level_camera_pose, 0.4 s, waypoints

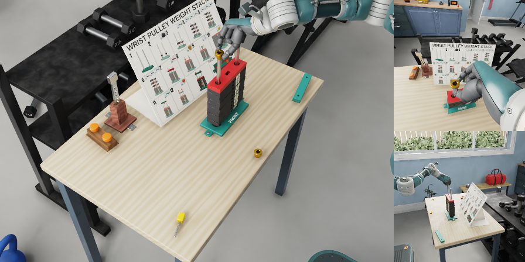R 75 798 1018, -44 87 -22, -43 1 90, 9, tips 15 31 124, 16 64 125, 6 45 63, -10 43 56, -22 42 51. Base. Camera 1108, 0 75 67, 100 0 0
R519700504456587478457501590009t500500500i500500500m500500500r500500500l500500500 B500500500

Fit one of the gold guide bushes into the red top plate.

R519704504456587478457501590000t502515496i502484495
